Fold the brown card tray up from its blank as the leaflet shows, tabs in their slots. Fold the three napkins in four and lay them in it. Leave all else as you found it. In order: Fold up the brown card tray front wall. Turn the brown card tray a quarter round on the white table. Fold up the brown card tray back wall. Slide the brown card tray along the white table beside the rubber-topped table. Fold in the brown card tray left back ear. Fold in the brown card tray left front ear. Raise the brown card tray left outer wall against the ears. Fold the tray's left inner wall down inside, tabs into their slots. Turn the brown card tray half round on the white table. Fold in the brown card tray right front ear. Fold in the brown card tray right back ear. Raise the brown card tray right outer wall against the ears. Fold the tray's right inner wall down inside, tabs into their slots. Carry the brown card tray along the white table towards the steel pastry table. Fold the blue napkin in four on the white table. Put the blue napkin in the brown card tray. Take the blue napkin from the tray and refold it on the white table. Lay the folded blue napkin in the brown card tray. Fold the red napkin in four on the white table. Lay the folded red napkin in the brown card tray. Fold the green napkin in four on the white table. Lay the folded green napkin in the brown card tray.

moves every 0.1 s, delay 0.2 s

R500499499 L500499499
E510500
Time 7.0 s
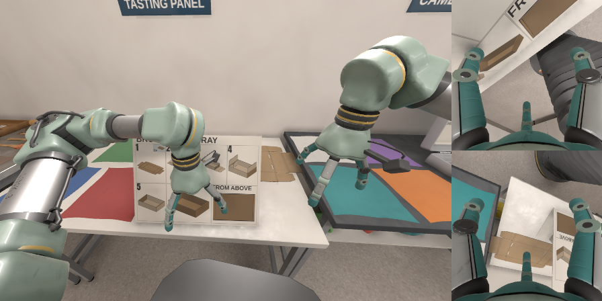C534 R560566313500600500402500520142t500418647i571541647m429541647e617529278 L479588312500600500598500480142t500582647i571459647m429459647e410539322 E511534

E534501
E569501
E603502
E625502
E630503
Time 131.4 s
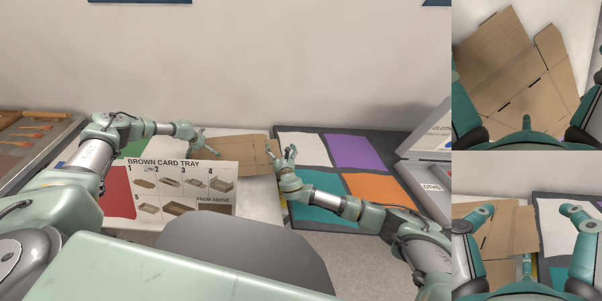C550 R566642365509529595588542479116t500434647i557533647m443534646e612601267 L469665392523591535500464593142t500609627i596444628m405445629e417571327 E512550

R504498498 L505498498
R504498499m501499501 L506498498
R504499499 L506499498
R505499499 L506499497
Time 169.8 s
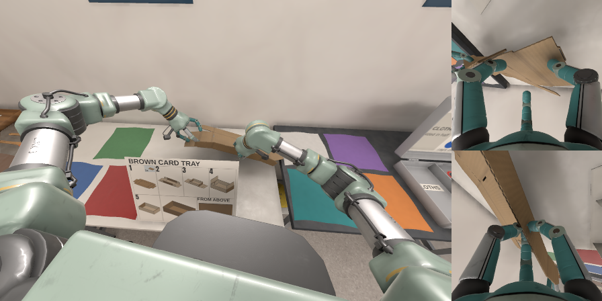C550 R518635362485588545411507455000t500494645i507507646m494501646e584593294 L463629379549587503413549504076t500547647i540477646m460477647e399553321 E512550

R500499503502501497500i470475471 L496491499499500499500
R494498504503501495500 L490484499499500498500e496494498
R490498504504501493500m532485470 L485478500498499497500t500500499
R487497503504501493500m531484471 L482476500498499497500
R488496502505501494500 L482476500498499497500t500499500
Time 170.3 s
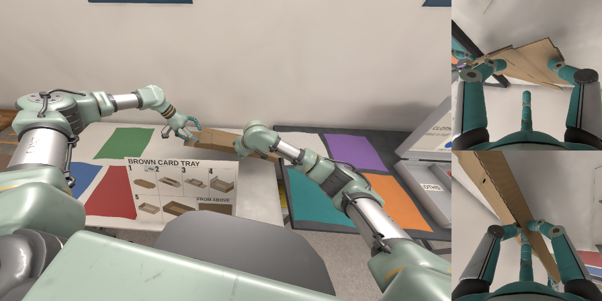C550 R517635363487588546411510456000t500493646i507505646m495501646e582593295 L461626379550586502414550503077t500547647i540477647m460477647e398553320 E512550

R490494502505500494500 L484477499498499498500
R494493502505500494500 L486480499
R496492502504501493500 L488482499499500499500
R498493503504501493500t500526482 L490485499
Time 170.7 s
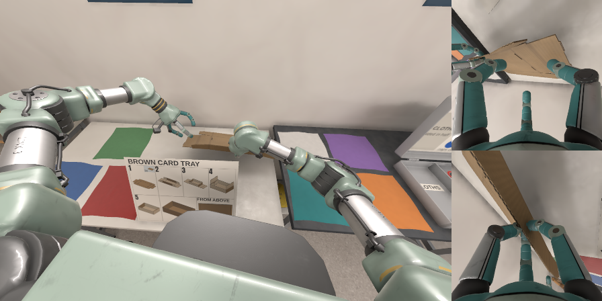C550 R513634364494586550412519457000t500493646i507505646m494501646e576592297 L456619380553585500415553501076t500546647i540477647m460477647e395550318 E512550

R497493503504501494500 L490487499
R497493503505501494500 L490488499
R497492502504500494500t500525482 L491489499
R498494501 L494491499
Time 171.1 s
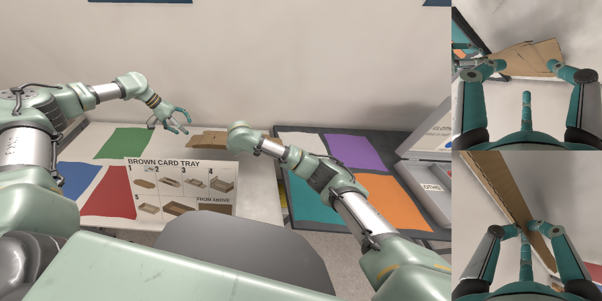C550 R512632366501584554413527459000t500493646i507505646m494501646e573591299 L452614380553584500416553501076t500546647i540477647m460477647e393548316 E512550

R500496500502500498500
hold
hold
R501498498
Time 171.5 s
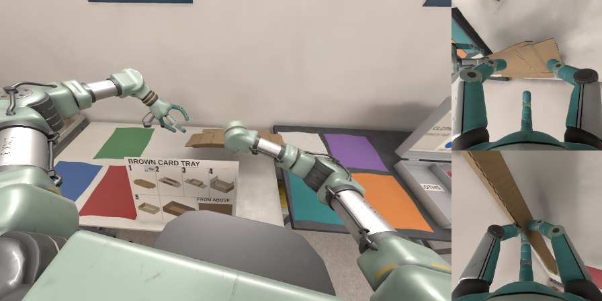C550 R512631367505582556414533460000t500493646i507505646m494501646e570590300 L449612380554584500416554501076t500546647i540477647m460477647e392547316 E512550

hold
R506496497501499500500 L502499498
R515494496503497500500 L503499497
R524491494505495500500 L505500497
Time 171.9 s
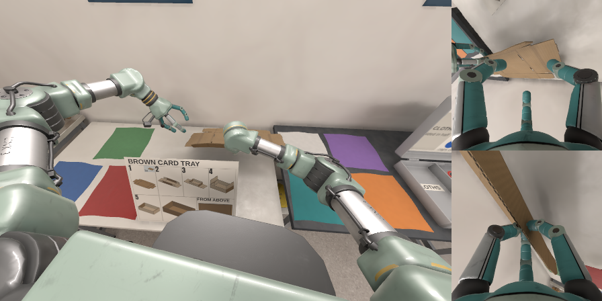C550 R511631367505582557414533460000t500493646i507505646m494501646e570590300 L449612380554584500416554501076t500546647i540477647m460477647e392547316 E512550

R530489494506494500500 L506500497
R532489493506494500500 L506501497
R533489493506494500500 L506501497
R534491492506493500500 L505501498
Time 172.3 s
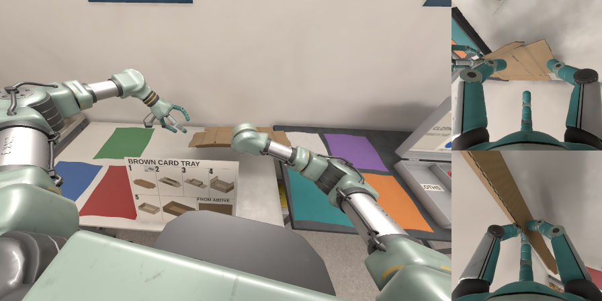C550 R519628366502579561416535457000t500493646i507505646m494501646e578590298 L451613380554584500416554500076t500546647i540477647m460477647e392547316 E512550

R536493491504490500500 L505500498
R539496490502487500500 L505500498
R542497489501486500500 L506500497
R544498489501485500500 L506501497
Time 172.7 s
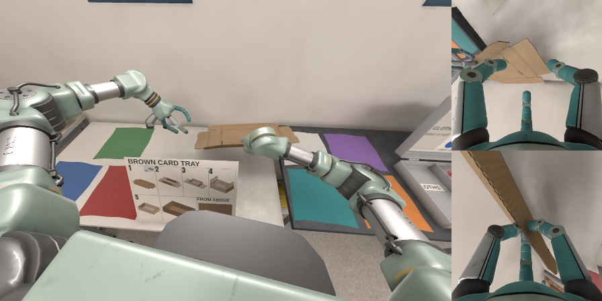C550 R529626363496576565421537452000t500493646i507505646m494501646e591590292 L452614380554584500416554501076t500546647i540477647m460477647e392548316 E512550

R544498488501485500500 L506501498
R544498488501485501500 L505501498500500501500
R543498489501485501500 L505500498
R543498489501486501500 L505501497
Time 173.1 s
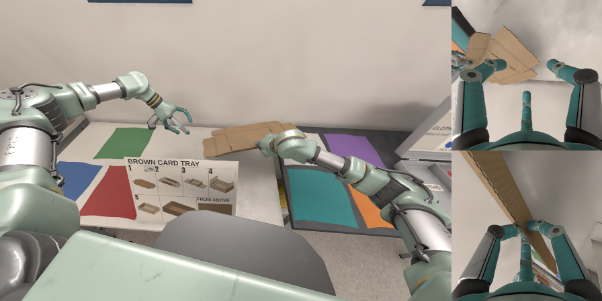C550 R543626360485575564430538439000t500493646i507505646m494501646e607587283 L453614379554584500416554501076t500546647i540477647m460477647e393548316 E512550

R541498490501486500500 L505500497
R539499491501485500500 L505501497
R535500493500483500500 L505501498
R532500496500482500500 L505501498
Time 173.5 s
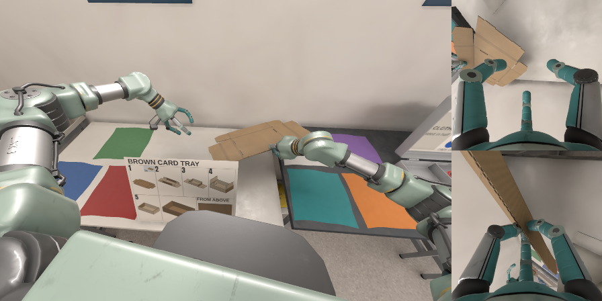C550 R556626357475575561440538429000t500493646i507505646m494501646e620582272 L455615379553585499415553501076t500546647i540477647m460477647e393548317 E512550

R529499498500482500500 L505501498
R527499499501482500500 L505500498
R526500499501481500500 L505501498e505499504
R525500499501481500500e503498496 L505501498e506498504
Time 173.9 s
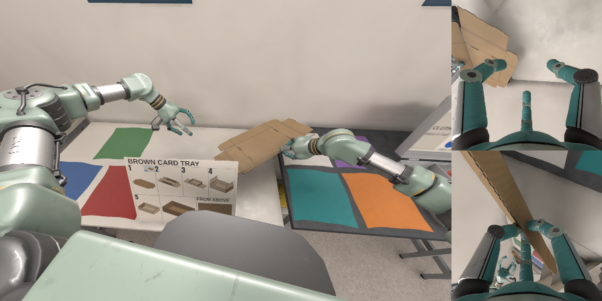C550 R566626355463575555455537419000t500493646i507505646m494501646e627577265 L456616379553585499415553500076t500546647i540477647m460477647e394549318 E512550

R526500499501481500500 L505501497
R524500499500482500500 L506501497
R522500499500481500500 L508503497
R517500500500482500500 L512507497
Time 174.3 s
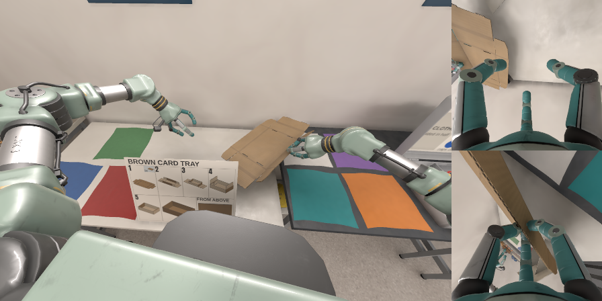C550 R574627355452575546473538411000t500493646i507505646m494501646e629575263 L458617379553585499415553500076t500546647i540477647m460477647e394548318 E512550

R512501500500483500500 L517513497
R507502500500484499500 L522517496
R503502500500484499500 L526521495
R501502500500484498500 L529523495
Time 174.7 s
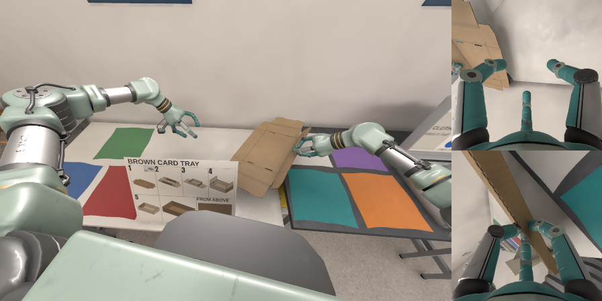C550 R580627355444575535492537408000t500493646i507505646m494501646e628576265 L462620378553585499415553500076t500546647i540477647m460477647e396549319 E512550

R500502500500485498500 L530525495
R500502501500485498500e482505521 L531525495
R500503500500485498500 L530525495
R498504499499485499500e477513522 L530524494
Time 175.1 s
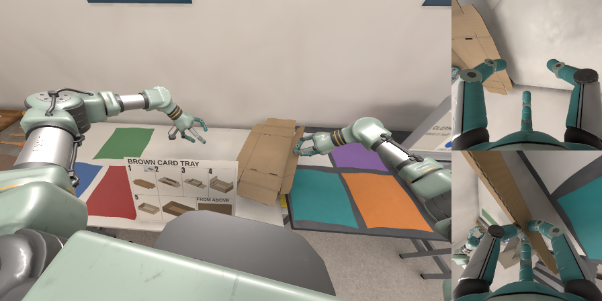C550 R580629355440576525509537408000t500493646i507505646m494501646e625577270 L471628377553585499415553500076t500546647i540477647m460477647e401553322 E512550

R496505497499485498500e475517521 L530525494e525514511
R490506493499485498500e475521518 L529524494
R483507488499484496500e479516514 L528524495
R476509483500484495500e484514509 L525523496
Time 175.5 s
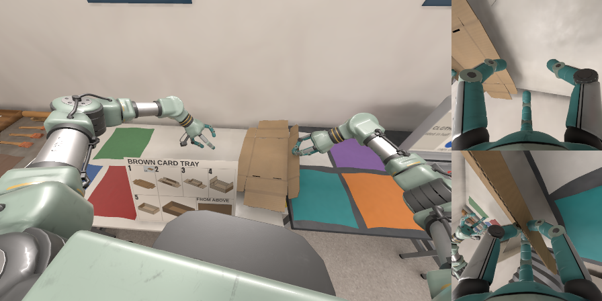C550 R580630355438578514526536410000t500493646i507505646m494501646e619580275 L481637375553585499415553500076t500546647i540477647m460477647e407557325 E512550

R470510479500483494500e484515507 L522521496
R472508481500486495500 L518520497
R481505487 L515519497
L513519498
